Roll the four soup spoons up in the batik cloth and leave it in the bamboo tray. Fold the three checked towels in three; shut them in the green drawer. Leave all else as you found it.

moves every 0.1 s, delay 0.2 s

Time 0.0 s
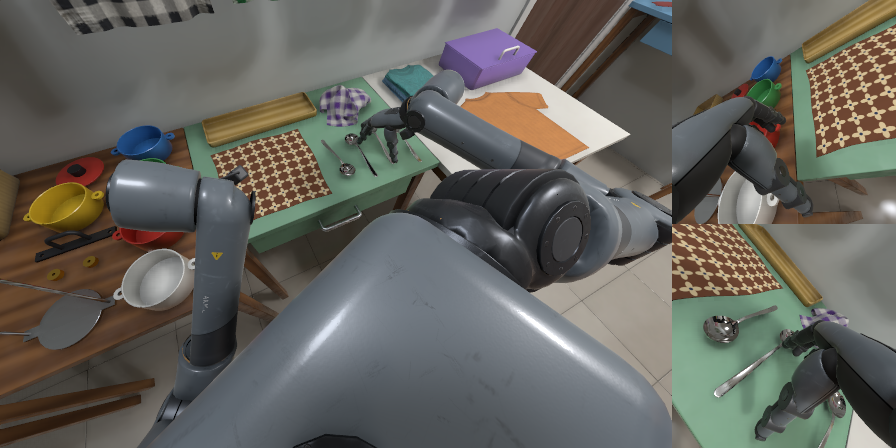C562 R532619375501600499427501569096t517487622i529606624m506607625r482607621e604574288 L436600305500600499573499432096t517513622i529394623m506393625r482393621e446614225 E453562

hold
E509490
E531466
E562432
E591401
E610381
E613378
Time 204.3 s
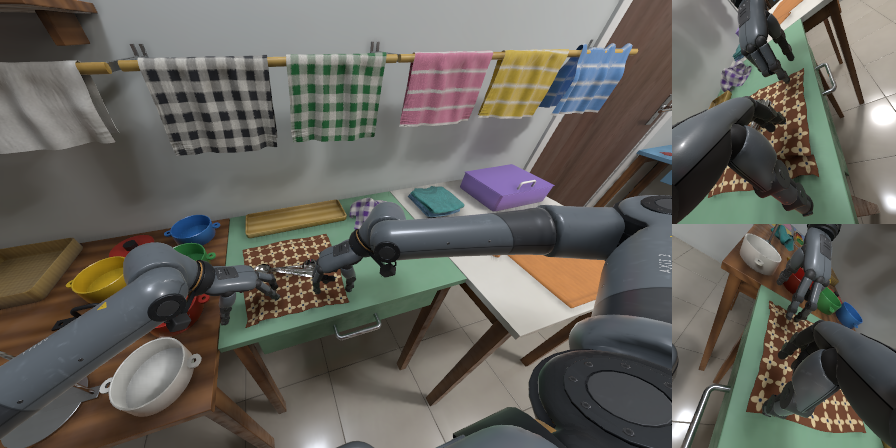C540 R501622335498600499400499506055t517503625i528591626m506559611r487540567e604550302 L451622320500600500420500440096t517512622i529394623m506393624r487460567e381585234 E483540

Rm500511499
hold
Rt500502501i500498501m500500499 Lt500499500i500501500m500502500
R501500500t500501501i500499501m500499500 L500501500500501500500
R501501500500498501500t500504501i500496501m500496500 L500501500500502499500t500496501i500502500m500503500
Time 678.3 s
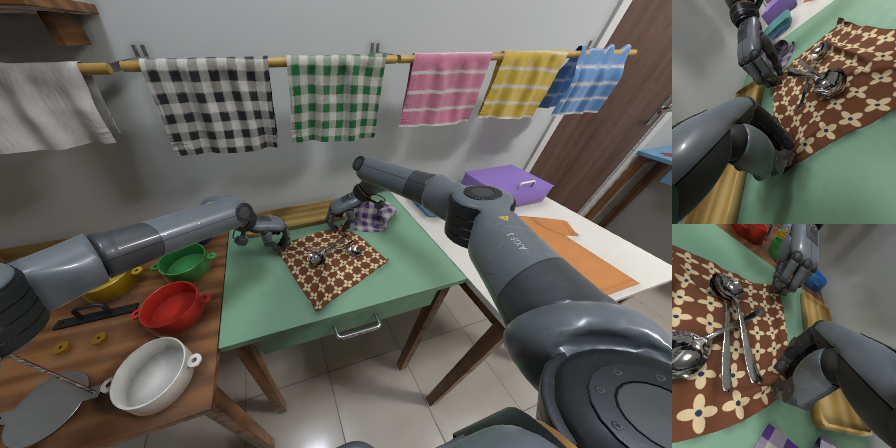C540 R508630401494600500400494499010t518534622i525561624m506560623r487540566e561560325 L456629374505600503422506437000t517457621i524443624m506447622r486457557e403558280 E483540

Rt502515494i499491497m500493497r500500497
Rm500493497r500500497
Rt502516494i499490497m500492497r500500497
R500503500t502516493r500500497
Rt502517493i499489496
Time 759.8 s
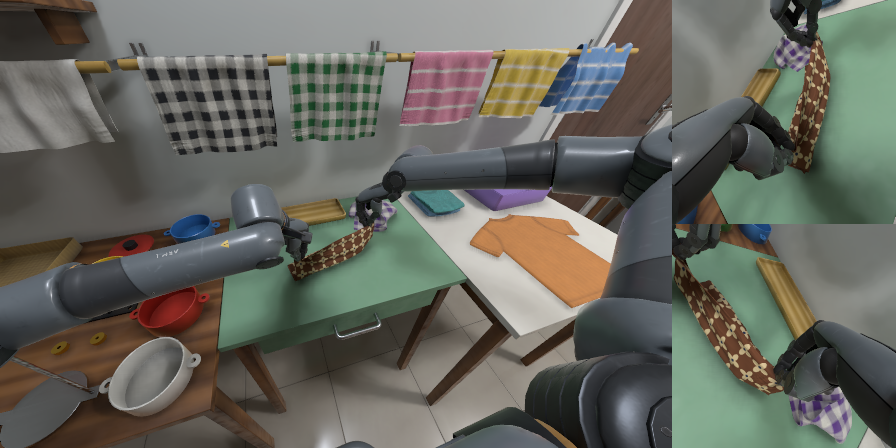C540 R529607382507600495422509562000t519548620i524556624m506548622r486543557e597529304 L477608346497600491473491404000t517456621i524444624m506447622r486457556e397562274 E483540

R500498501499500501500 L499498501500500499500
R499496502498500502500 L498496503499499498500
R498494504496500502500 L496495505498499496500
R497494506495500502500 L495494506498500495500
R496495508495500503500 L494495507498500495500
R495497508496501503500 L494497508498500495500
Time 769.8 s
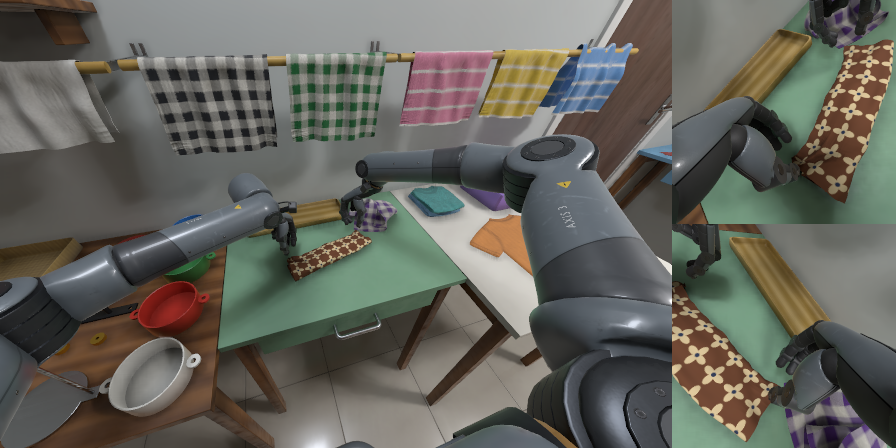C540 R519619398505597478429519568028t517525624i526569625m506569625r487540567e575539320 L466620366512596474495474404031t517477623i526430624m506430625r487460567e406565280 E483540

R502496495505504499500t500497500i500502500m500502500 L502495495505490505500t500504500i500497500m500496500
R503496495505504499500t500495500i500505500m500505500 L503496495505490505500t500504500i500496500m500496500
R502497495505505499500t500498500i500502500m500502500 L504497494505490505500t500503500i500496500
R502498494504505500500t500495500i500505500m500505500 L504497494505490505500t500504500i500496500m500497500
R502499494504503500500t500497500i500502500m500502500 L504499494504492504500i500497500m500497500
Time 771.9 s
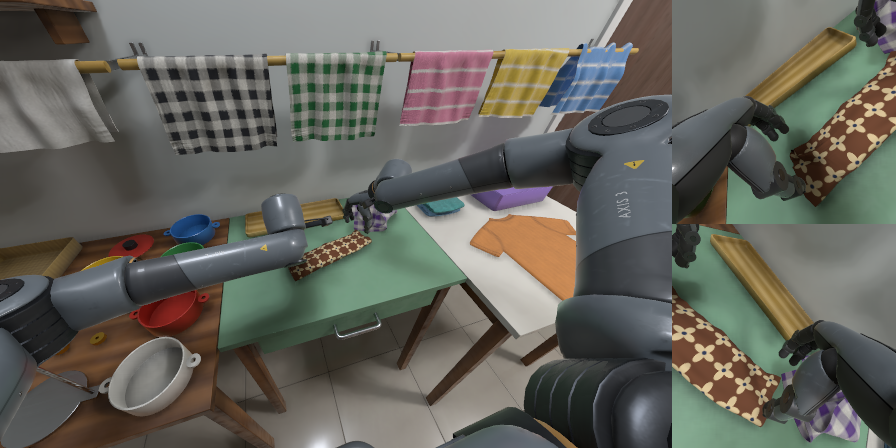C540 R522616392502600498440503580064t516506624i527587625m506587625r487540567e585526312 L471617359501600497535497406066t516494623i527412624m506412625r487460567e407565281 E483540

R501505497t500496500i500504500m500504500 L503505497t500503500i500498500m500498500
R500505498t500492500i501508500m500508500 L501506498t500507500i501493500m500493500
R500506498t500495500 L500507499t501509500i501494501m500491500
R500507499 L500507499
R500507499 L500506500i500497500
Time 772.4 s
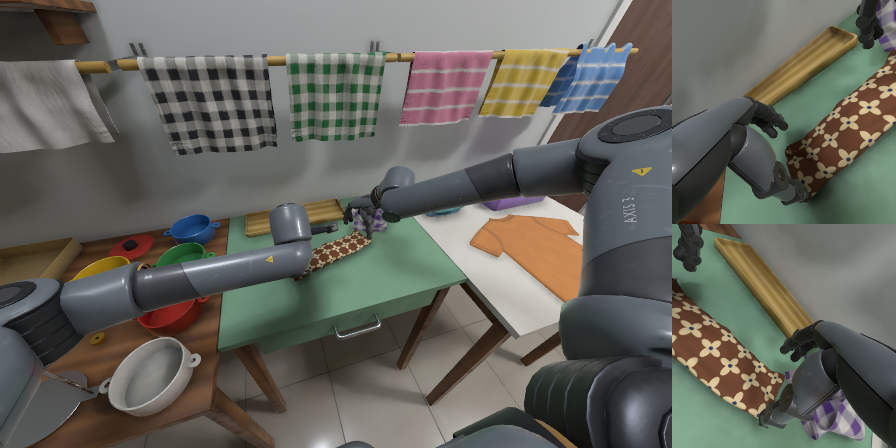C540 R522619390500600500439500579083t517497624i528596625m506596625r487540567e588528311 L473620357500600499538499408080t516502623i528405625m506405625r487460567e408567281 E483540

R500506500 L500506500t500501500i500497500e501499501
R500506500 L500507500
R500506500 L500506500
R500506500 L500506499
R500506500 L500506500
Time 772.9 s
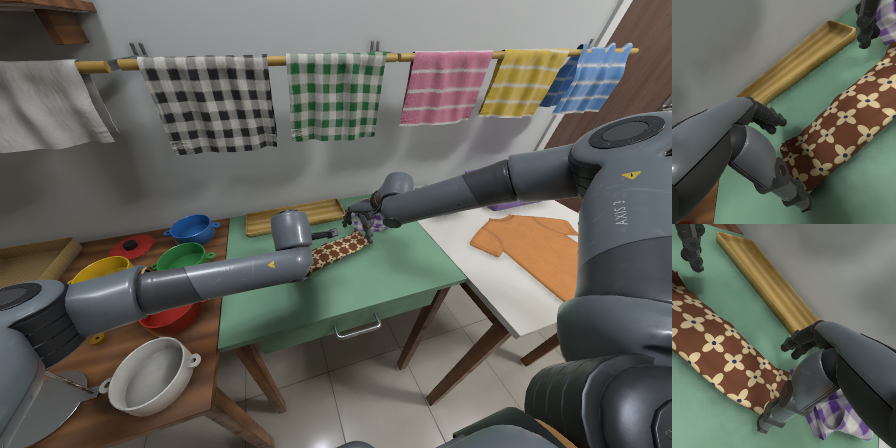C540 R522622390500600500439500579090t517494624i528600625m506600625r487540567e588530312 L473623357500600499538499408096t517510623i529398625m506397625r487460567e408568281 E483540

R500506500 L500507500
R500506500 L500506500
R500505499 L500505500
R500504500 L500503500
R500502500 L500502500
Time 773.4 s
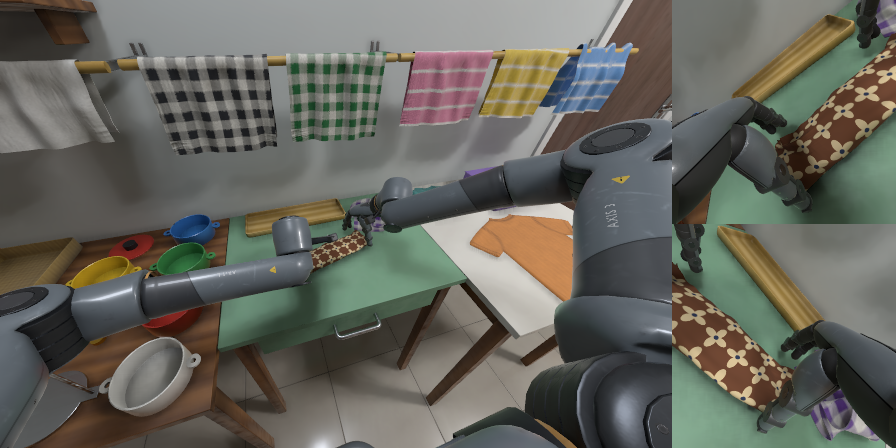C540 R522626390500600500439500579090t517494624i528600625m506600625r487540567e588532313 L473627357500600499538499408095t517509623i529399625m506397625r487460567e409569281 E483540

hold
hold
R500501499 L500501499
R500502499 L501502499501499500500
R500504500500501500500 L501503500
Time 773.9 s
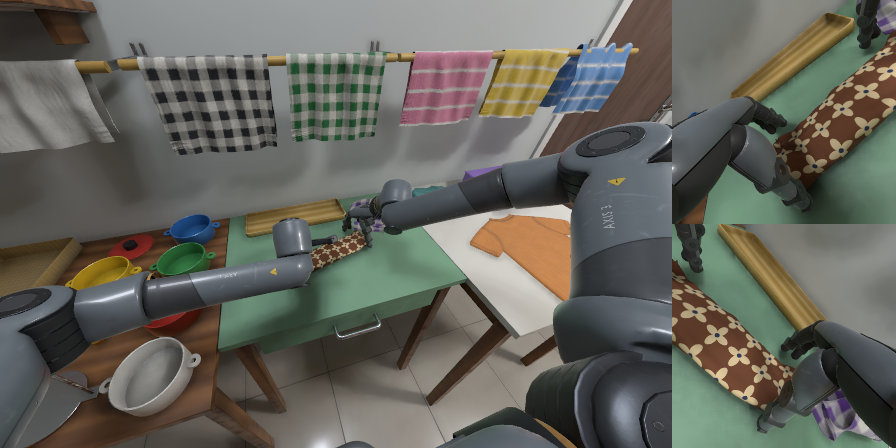C540 R522627390500600500439500579090t517494624i528600625m506600625r487540567e588533313 L473628357500600499538499408095t517509623i529399625m506397625r487460567e409570281 E483540

R500505500 L500504500501499501500
R500505499 L500505500
R500504499501501501500 L500505500
R500503500 L500504500501500500500
hold
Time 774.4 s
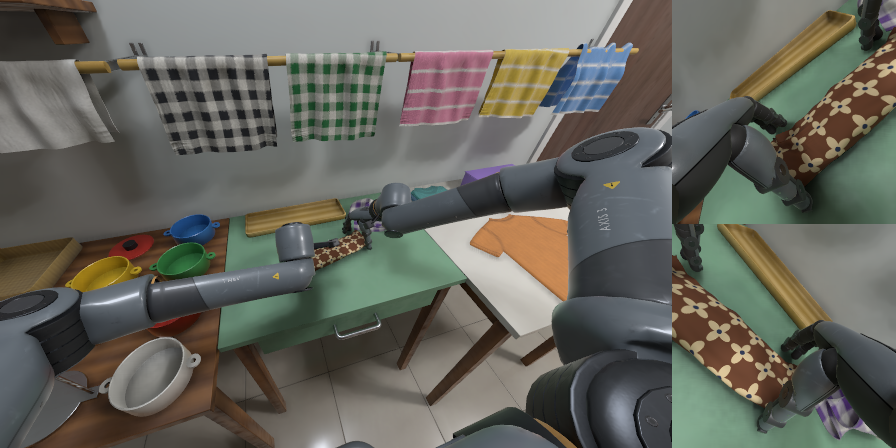C540 R522629389500600500440500580090t517494624i528600625m506600625r487540567e588535313 L473630357499600501540501408095t517509623i529399625m506397625r487460567e409571281 E483540

R500502500 L500501500
hold
Rm500501500
L500500500
hold
L500501500
hold
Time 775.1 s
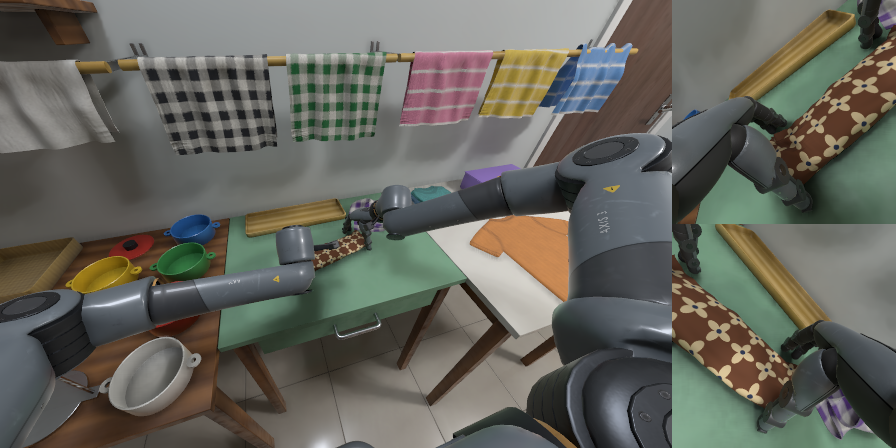C540 R522629390499600502440498580090t517494624i528600625m506600625r487540567e589536313 L473631357499600502540502408095t517509623i529399625m506397625r487460567e409572281 E483540

L500502500
hold
R500502500m500501500
Rm500501499 L500501501
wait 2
Rt500502500i500498500m500497501 Lt500496501i500501500m500502500
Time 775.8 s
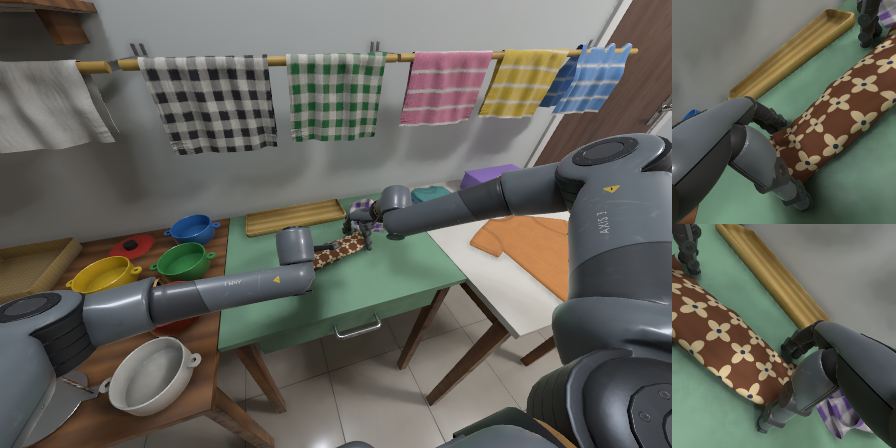C540 R522630390499600501440498580090t517494624i528600625m506600624r487540567e589536313 L473631358499600502540502408095t517510623i529399625m506397625r487460567e409572281 E483540

R500502499t500503501i500499500m500496501 L500501500t500494501r500500499
Rt500512502i500495501m500492501r500500498 Lt500485503i500505501m500507500r500500497
R501502499t500520502i499491501m500488500r500500497 L500501500t500477503i500507501m500511500
Rt501521501i499491501m500488500r500500497 L500502500t501478502i500506500m500510500r500500497
Rt501518500i500493501m500491500r500500497 Lt501481500i500504499m500507500r500500497
R500503501t501515499i500494500m500494500r500500497 L499504501t501486499i500501498m500505500r500500497
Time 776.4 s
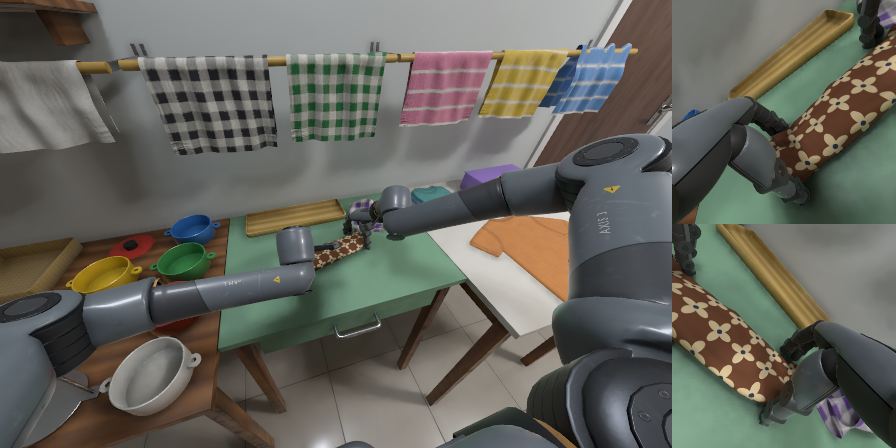C540 R523629390499600501440498580076t517501625i528594626m506593624r487540565e589536313 L473631358500600502540502408077t516500625i528409627m506405625r487460564e410572281 E483540

Rt501512498i500494499m500495499r500500497 L499504501t501488499i500502498m500504500r500500497
R500503501t501511498i500494499m500495499r500500497 L499503500t501489498i500504498m500506499r500500497
R500502500t501515496i499489498m500489499r500500497 Lt501488498i500506499m500507499
R501502500t501511497i499490498m500489499 L499502500t501492498i500506499m500507499r500499498
R501501500t500502499i500496499m500495500r500500501 Lt500499499i500502499m500503500r500500501
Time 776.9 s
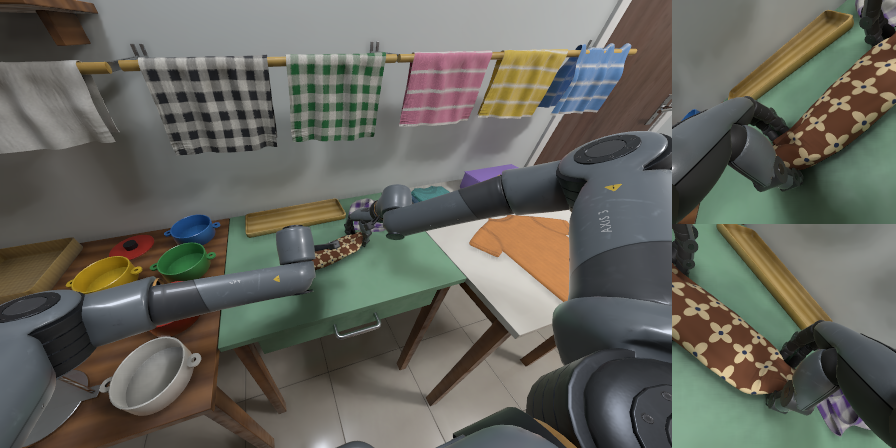C540 R523629389500600501440499580046t517520624i527583626m506582624r487540560e589535313 L473631357500600501540501408051t517482625i527416626m506414624r487460560e409572281 E483540

Rt499488501i500505500m500506501r500500505 L500501499t500510500i500497499m500498500r500501505
Rt499481502i501509501m500512502r500500507 Lt499516501i501494500m500494501r500501506
Rt499482501i501508500r500500506 Lt499515501r500500506
Rt499486500i500504500 Lt499512500
Rt500491500m500502500 Lt500509499i500499500
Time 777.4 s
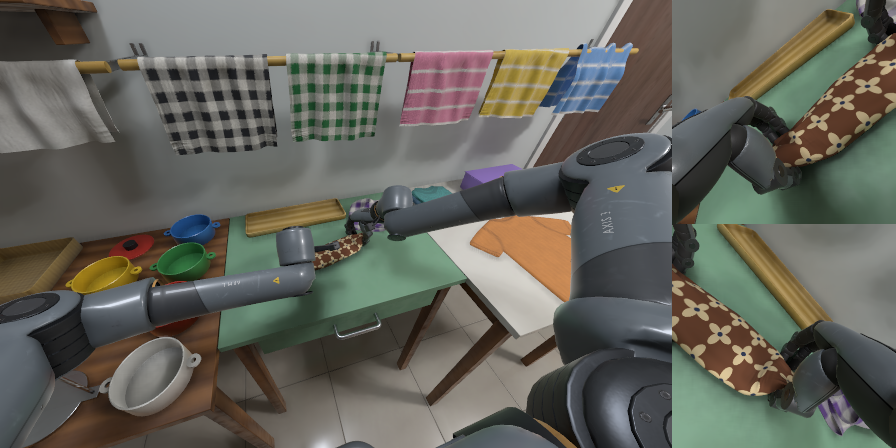C540 R523629389499600501440499580044t517519623i527580625m506579624r487540563e589536312 L473631357499600502540502408050t517483623i527417624m506417624r487460563e409572281 E483540

Rt500498500m500502500
Rt500505500i500497500m500499500 Lt500498500i500502500m500503500
R501501500t500511500i500496500m500497500r500500499 L500501500t500493501m500502500
Rt501517499i499493500m500493499r500500497 Lt501484500i500506500m500506499r500500498
Rt501521497i499490499m500489498 L500502500t501477498i499509499m500509498r500500497
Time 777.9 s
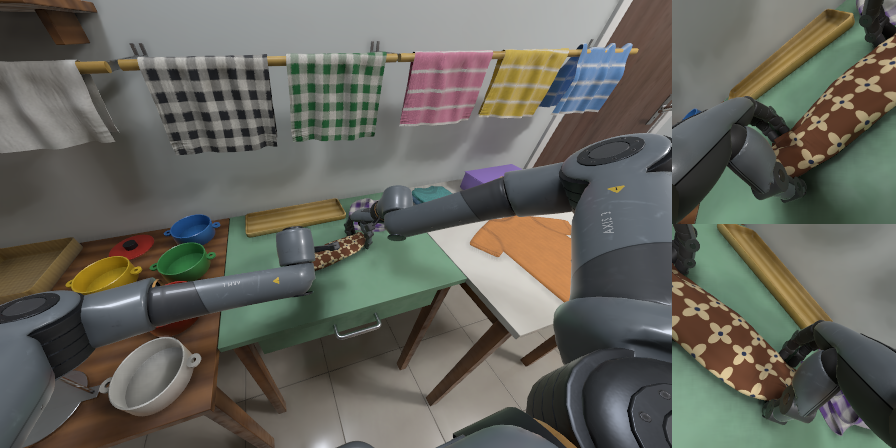C540 R523629389499600501440499580060t517507623i527584625m506583624r487540566e590536312 L473631357499600501540502408064t517495623i527415625m506415625r487460566e409572281 E483540

R500502500t501513498m500491499r500500497 Lt501477497i499510499m500510498r500500497
Rt500505500i500494500m500494500r500500497 Lt501487498i499508499m500508499r500500497
Rt500499501r500500497 Lt500496500i500506500r500500497
Rt500498501r500500497 L500500500t500502501m500503501r500500497
Rt500498501i500497500m500499501r500501498 Lt500503501r500500497
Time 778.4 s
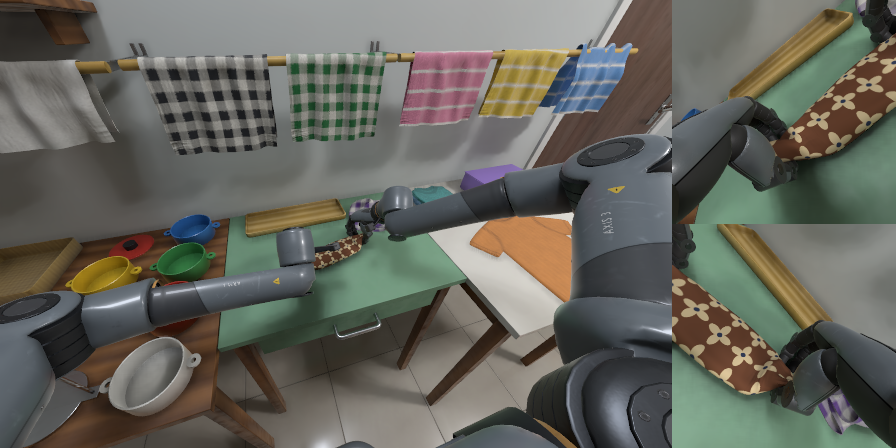C540 R523630389499600501440499580027t518528622i526573624m506571623r487540562e590536312 L473631356499600501540501408027t518470621i526427624m506427623r487460563e409572281 E483540

Rt500498501i500498500 L500501500m500502501r500499498
Rt500497501r500501501 Lt499503501
Ri500498500m500499500r500500502 L500502500t499504501r500499501
Rr500499503 Lr500500503
Rr500499503 L500502500
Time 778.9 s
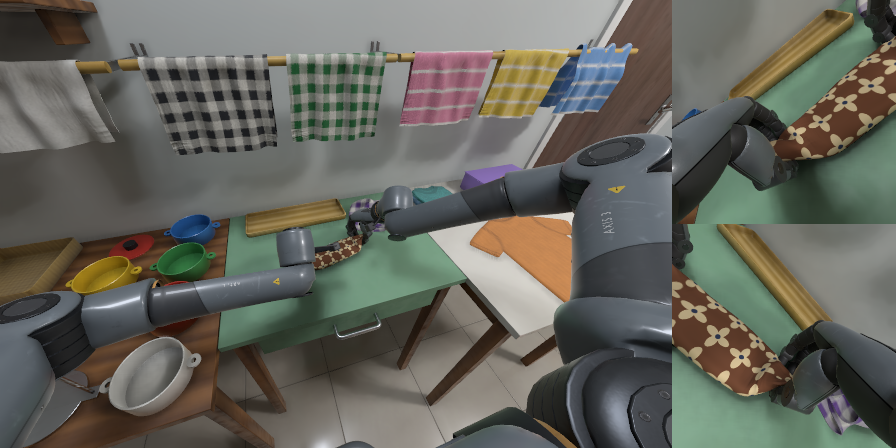C540 R523629389499600501440499580026t517527623i526571625m506570624r487541560e590536312 L473631356499600502540502408024t518471622i526430624m506431624r487459559e409572281 E483540

Lr500501503
Rt499495500i500502500m500502500r500500502 Lt499506502i500498501m500498501
R501502499t499491500i501505500m500506500r500500503 Lt499510502i501494501m500494501r500500503
Rt499489501i501508500m500508500r500500503 L501502499t499513501i501492500m500491500r500500504
Rt500491501m500507500 Lt500512501m500493500
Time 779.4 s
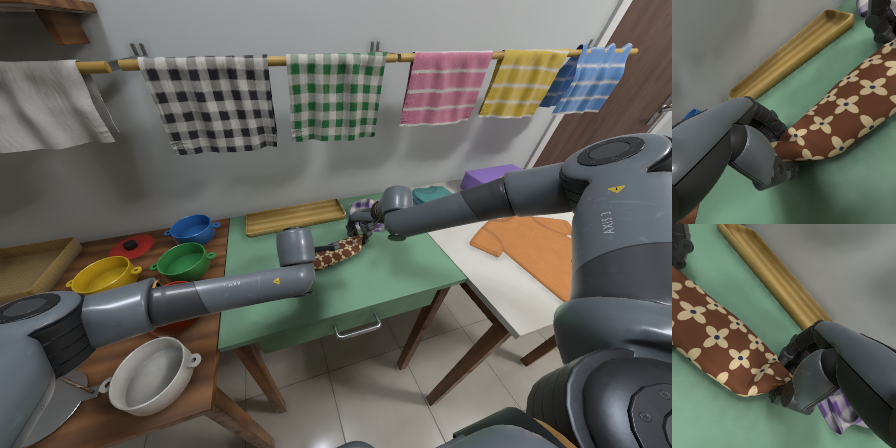C540 R523629389499600501440499580028t517525623i526571624m506570624r487540564e590536312 L473631357499600502540502408027t517473623i526429625m506430624r487460563e409572281 E483540

Rt500492501i500505500 L500502499t500511500
Ri500501500 Lt500509500
Rt500494500 Lt500508500
Rt500499500i500498500m500498500 Lt499500500i500502500m500503500
Rt500505500m500499500 Lt500494500m500502500
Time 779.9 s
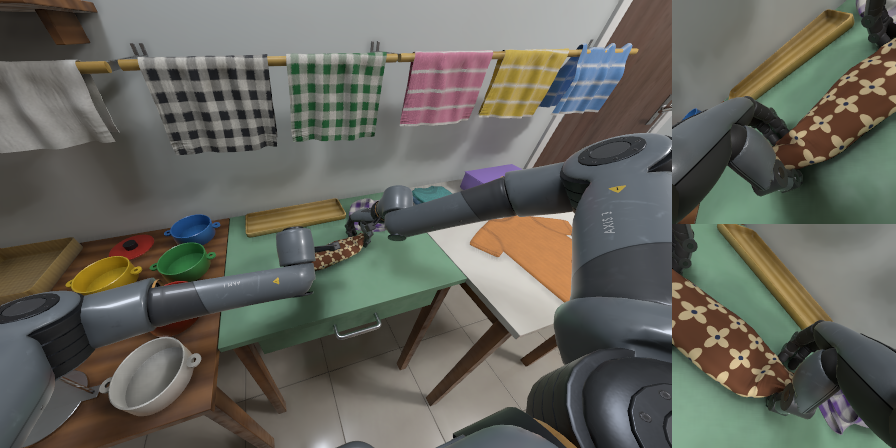C540 R523629389499600501440499580045t517516624i526578625m506578624r487540566e590536312 L473631356500600502540502408047t517485623i526422624m506422625r487460567e409572281 E483540

R501501499t501514498i500495499m500495499r500500498 L501502499t501486499i500505500m500505499r500500498
Rt501521496i499492499m500492498r500500497 Lt501478497i499508499m500508498r500500497
R500502501t501519496i499491499m500491498r500500497 Lt501480496i499509499m500509498r500500497
Rt500508499m500495500r500500497 L499501501t501490498r500500497
Rt500500501i500497500r500500497 Lt500499500m500503500r500500497
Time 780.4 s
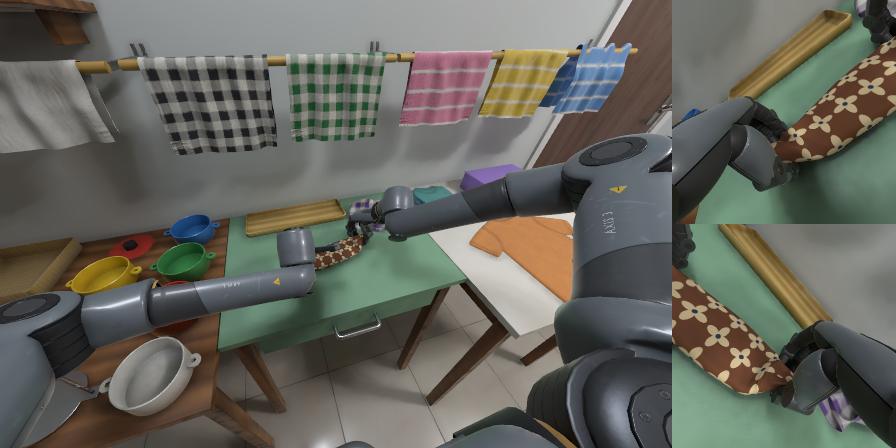C540 R523630388499600501440499580023t518532621i526572624m506571623r487540564e590536312 L474631356499600501540501408024t517470622i526429624m506429623r487460564e409572281 E483540

Rt500496502r500500497 Lt500504502m500501501r500500497
Rt500496502m500500501r500500497 Lt499505502i500500501m500500501r500500497
Rt500496502r500501498 Lr500499498
Rt500497501
Rt499496501i500500501r500501501 Lt500503501r500499501
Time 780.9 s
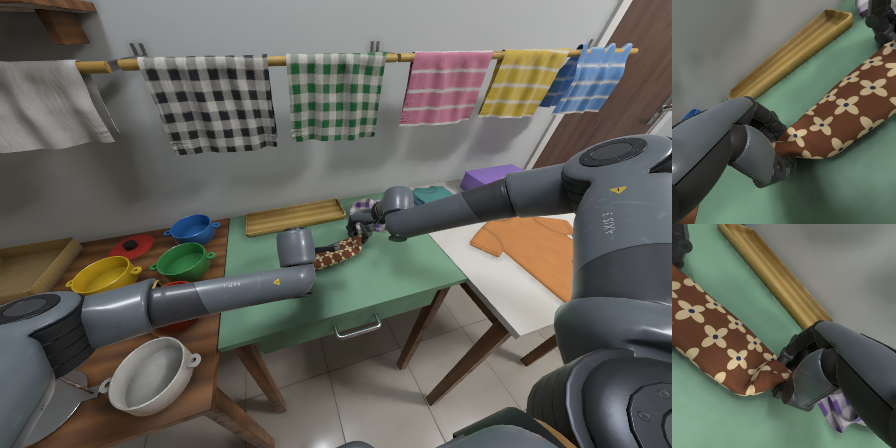C540 R523630388499600501440499580018t518534622i525568624m506568624r487541559e590536312 L473631356499600502540502408018t518467622i525433624m506433624r487459560e409573281 E483540

R501501499t499494501r500499504 L501501499t500505501m500499501r500501504
R501502498t499493501r500499506 Lt499506501i500499500r500501506
Rt500497501m500500501r500499506 L501502498t499503501i500501500r500501506
R501503498 Lt500501501i500501500
Rt501507499i500495499m500497499r500500501 L500503499t500494499i500504499m500504499r500499500
R501503498t501514496i499491498m500493497r500500497 L500503499t501486496i499508498m500508497r500500497
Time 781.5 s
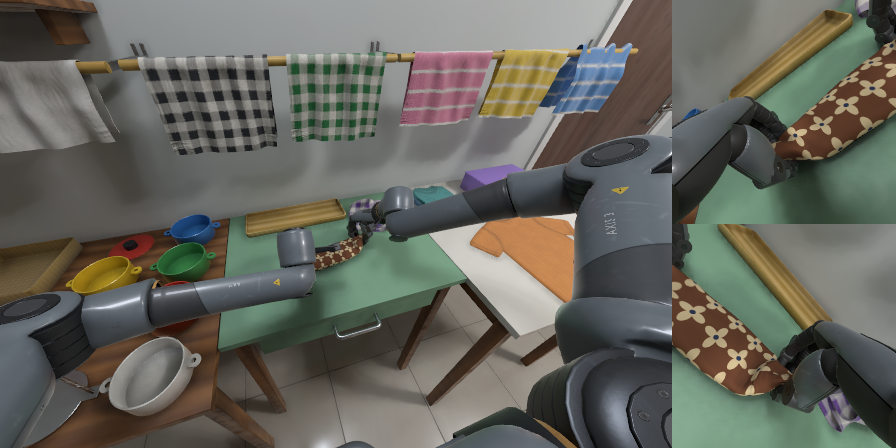C540 R524629388499600501440499580023t517529623i526569625m506568624r487540565e591536312 L474631356499600502540502408022t517470623i525432624m506432625r487460565e409573281 E483540

R501503499t502519494i499489497m500491497 L500503499t502482494i499510497m500510496
R500502500m500493498r500500497 Lm500507498r500500497
Ri500494499m500495499r500500497 Li500505499m500505499r500500497
Lt501491497m500505499r500500497
Rm500496499r500500497 Lt501490497i500506499m500506498r500500497
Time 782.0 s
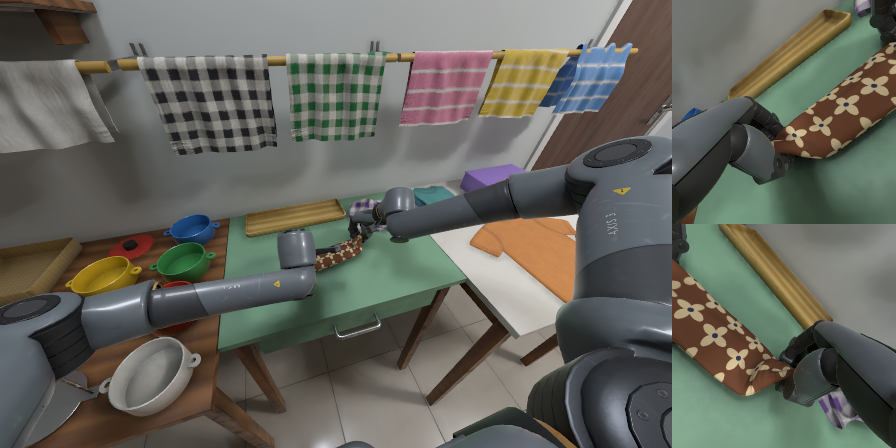C540 R524630387499600501440499580001t518543619i525561623m506561622r487540563e591536311 L474631355499600502540502408004t518460620i525440623m506439622r487460563e409573280 E483540

Rt500506498 Lr500500497
Rt501509497i499493498m500495499r500501497 Lt501489496i499507498m500507498
Lt501488496r500499498
Rt501510496i499492498m500495498 Li499508498
Rt501511496m500494498r500501499 Lm500507497r500499499
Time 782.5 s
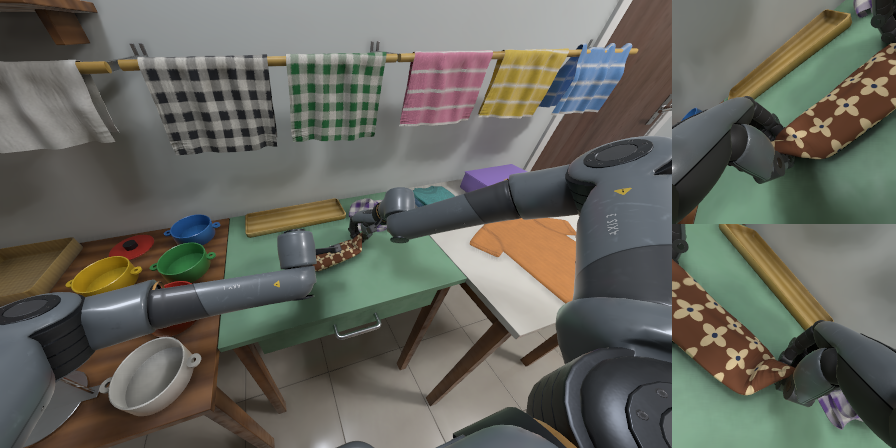C540 R524630387499600501440499580000t518543620i525560623m506559622r487541559e591536311 L474631355499600502540502408004t518460621i525440623m506439623r487459558e409573280 E483540

Lt501487495m500508497r500499499
Rr500501499 Li499508497r500499499
Rt501512495i499491497m500494497
hold
hold
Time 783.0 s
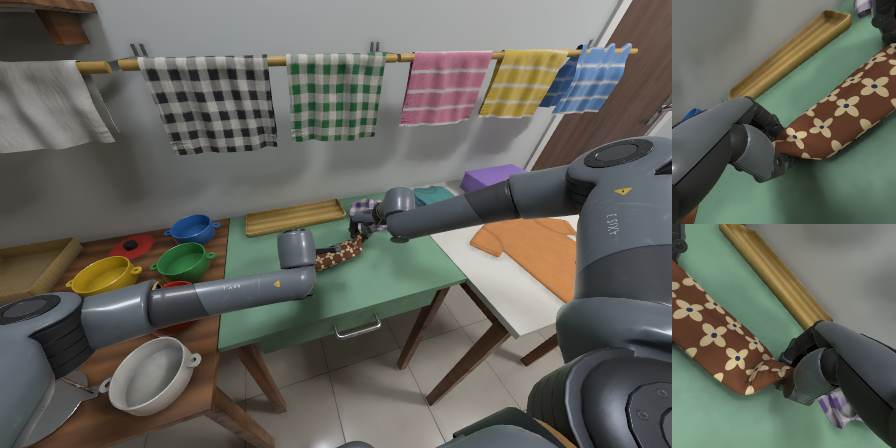C540 R524630387499600501440499580000t518543621i525560624m506558623r487542557e591536311 L474631355499600502540502408003t518460621i525440624m506440623r486458556e409573281 E483540

L500501500
R500501500 L500500500
R500499500 L500498500
R500497500 L500496501
R499495500 L500494501
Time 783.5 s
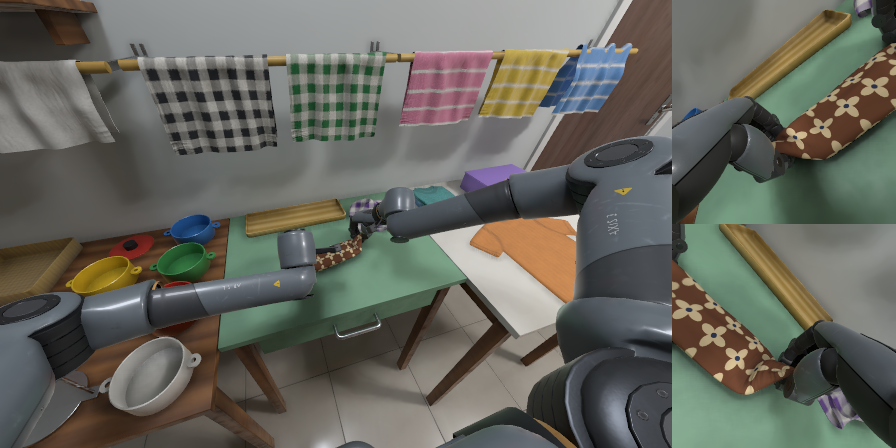C540 R524630387499600501440499580000t518543621i525560624m506558623r486542556e591536311 L474631355499600502540502408003t518460621i525440624m506440623r486457556e409573280 E483540

R499494499 L501494500t501486495
R499494499 L501494500
R499495500 L501494500i499509498m500508497
R499495500 L501494501
R499495499 L501495501
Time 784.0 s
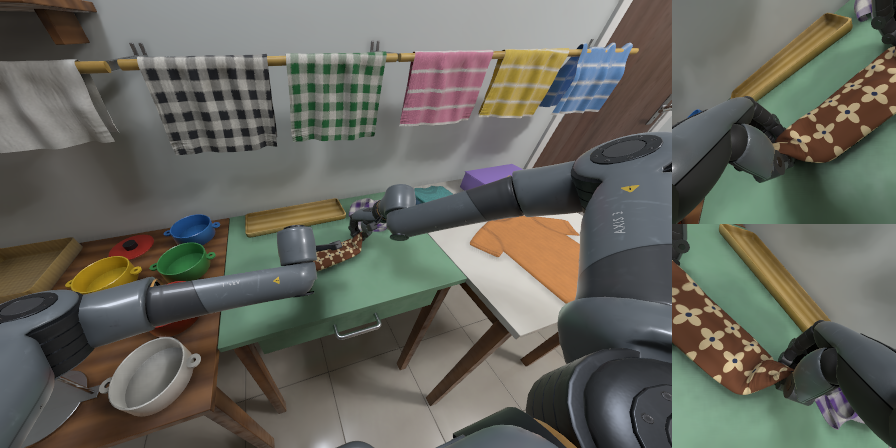C540 R524627387499600501440499580000t518543621i525559624m506558623r486542556e592535311 L474629355499600502540502408003t518460622i525440624m506440624r486457556e409572281 E483540

R499495499 L501495500t501485494i499510497m500509497
R500495499 L500495500t501484494
R500496500 L500496500i499510496
Lm500509496
R499499500 L500499500t501483493i499510496
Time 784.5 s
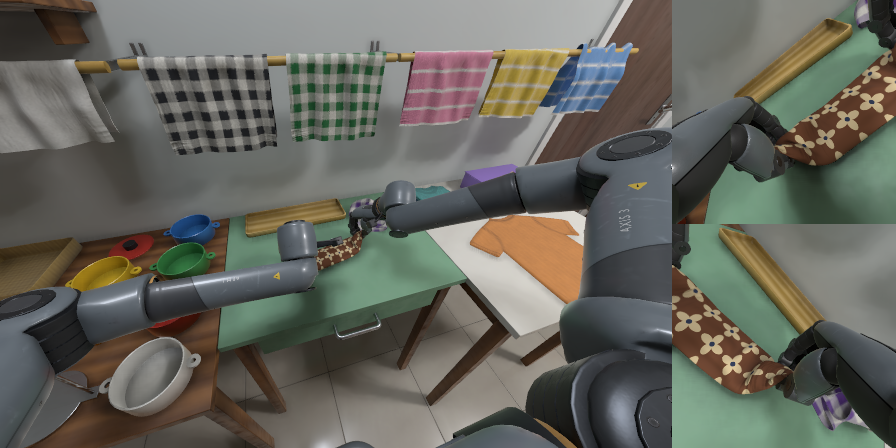C540 R524625386499600501440499580000t518543621i525559624m506558623r486542556e592533310 L475626356499600502540502408003t518461622i525441625m506441624r486457556e409571281 E483540

L500499500
hold
hold
hold
hold
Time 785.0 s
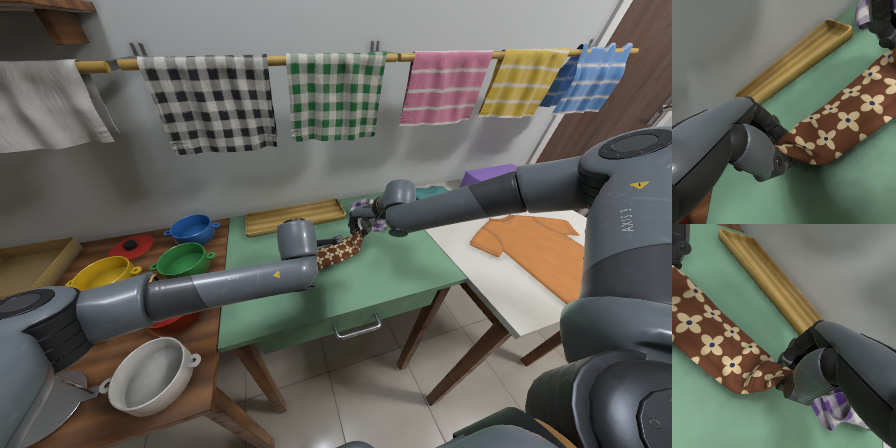C540 R523624387499600501440499580000t518543621i525559624m506558623r486542556e592533310 L475625356499600502540502408003t518460622i525441624m506441624r486457556e409571281 E483540

hold
R500498500 L500498500
R500496500 L500496500
R500495500 L499494500
R499494500m500494498 L499493500
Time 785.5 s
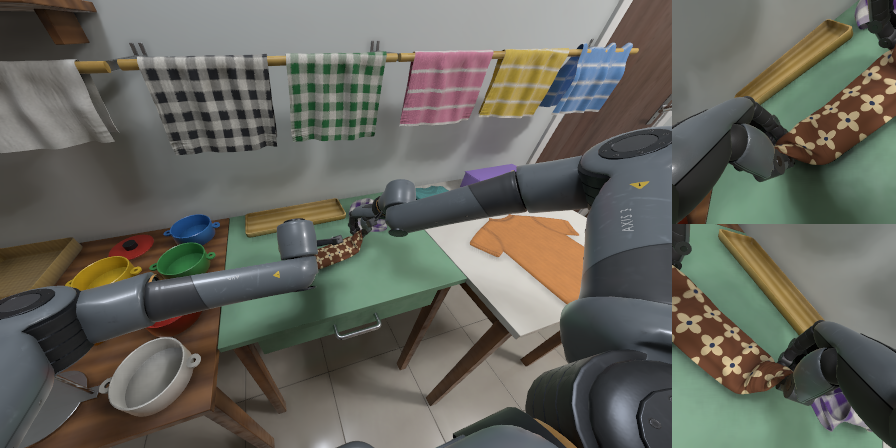C540 R523624387499600501440499580000t518543621i525559624m506558623r486542556e592533310 L475625356499600502540502408003t518460622i525441624m506441624r486457556e409571281 E483540

R499493501 L499493501
R499493501 L499493501
R499493501501501500500 L498493502501500500500
R498493501 L498493503501501501500
R498494501501501500500 L497494503501502501500
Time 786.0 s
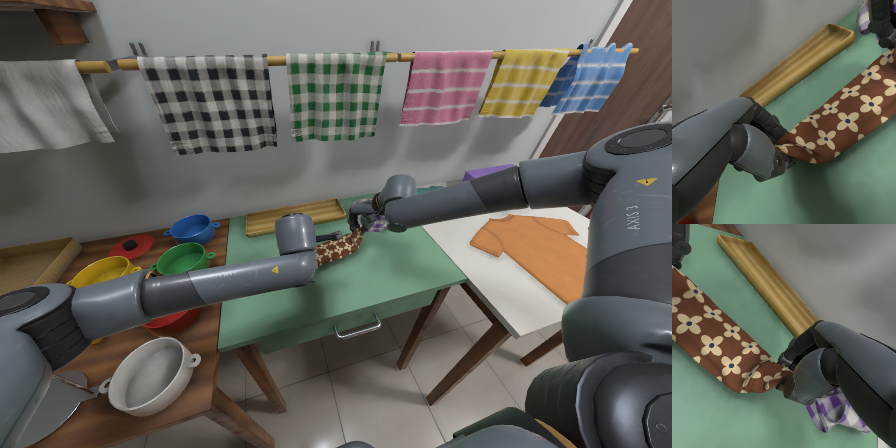C540 R523621387499600501440499580000t518543621i525559624m506558623r486542556e592531309 L474622356499600502540502408003t518460622i525441624m506441624r486457556e409569281 E483540

R498494501501501500500 L497494503
R498496500501502500500 L497495503501501500500
R498496501 L497496503
L498498502501501500500
R499497501 L498498502
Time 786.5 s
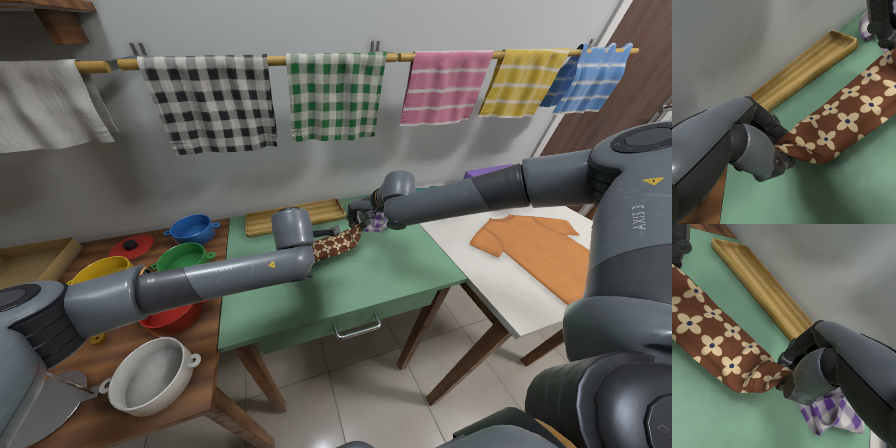C540 R522618388499600503442497582000t518543621i525559624m506558623r486542556e592531309 L473619358498600503538504407003t518460622i525441624m506441624r486457556e408568281 E483540

hold
hold
R500500499
hold
hold
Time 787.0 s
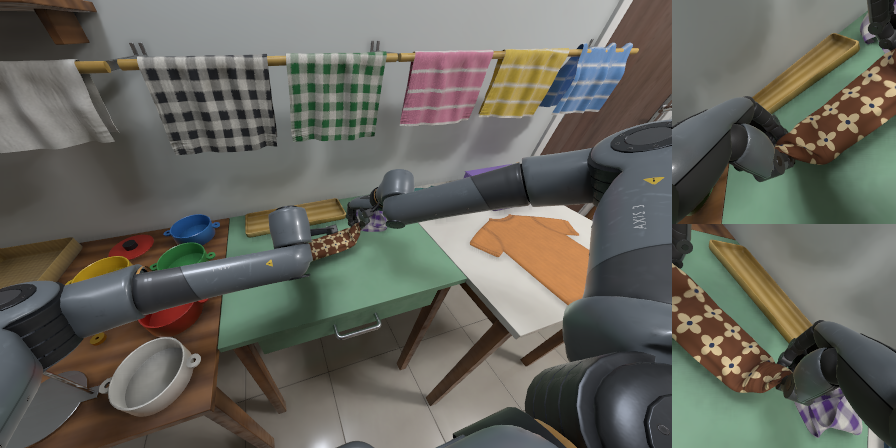C540 R521617388499600503443497582000t518543621i525559624m506558623r486542556e592531309 L472618359498600504537505407003t518460622i525441624m506441624r486457556e408568281 E483540

hold
hold
R498498501501501501500 L498498502
R496497503501502501500 L495497505501501500500e496493499
R493496505501502501500 L491496509502502500500e495494498
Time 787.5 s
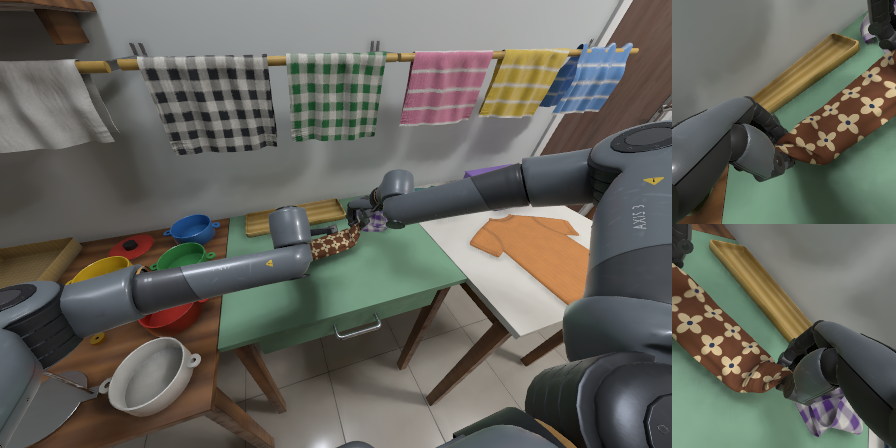C540 R521617388499600503443497582000t518543621i525559624m506558623r486542556e592531309 L472618359498600504537505407003t518460622i525441624m506441624r486457556e408568281 E483540

R490495507502502501500 L489495511502503501500e495497497
R489496507502503501500 L487495513502503501500e495497497
R490497507502503501500 L487496513502503501500e495495498
R491497508502503501500 L488496513502503500500
R490497508502503501500 L489496513502503500500
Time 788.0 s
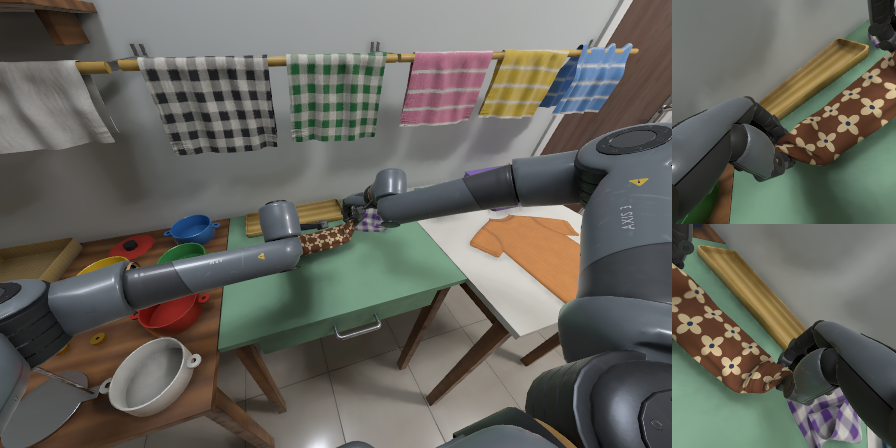C540 R517616392497600506447493584000t518543621i525559624m506558623r486542556e590532311 L466617365497600507533508406003t518460622i525441624m506441624r486457556e406566280 E483540

R490496508503503501500 L487497513502503501500
R489497508503502501500 L487497512503502501500
R490498508502502501500 L488497512503502501500
R490497509502503501500e490500506 L489498513502503501500
R490498509502503501500e489502507 L488498513502503501500
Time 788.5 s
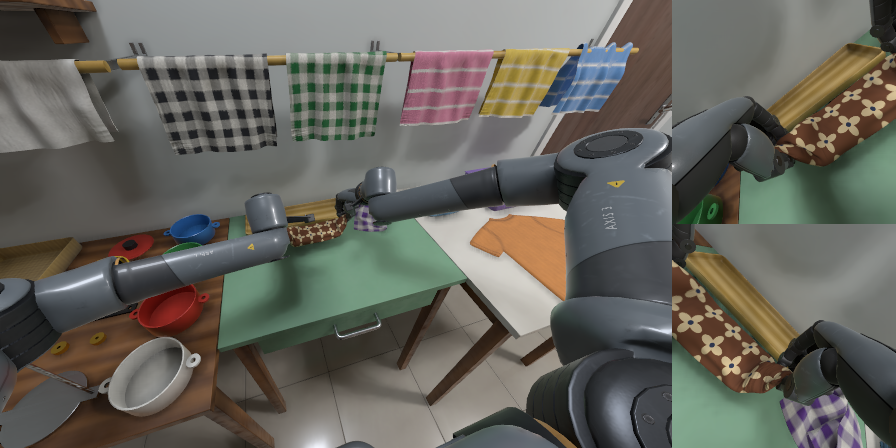C540 R511614396496599511451489586000t518543621i525559624m506558623r486542556e587535314 L460615372496599512528512405003t518460622i525441624m506441624r486457556e404564279 E483540

R490498510502502501500 L488498513502502501500
R490499510502502501500 L488498514502502500500
R490499510502502501500 L489498514503502500500
R490500510502502501500 L489499514503502501500
R490499511502502501500 L490500514502502501500
